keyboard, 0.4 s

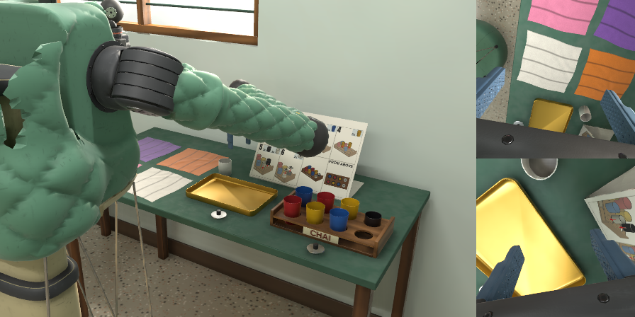R 10 682 1776, 0 100 0, 79 0 62, 76. L -453 403 1824, 0 100 0, 51 0 86, 110. Base. Camera 1626, 0 39 92, 100 -1 0

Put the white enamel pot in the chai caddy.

R> a48 f20 w53
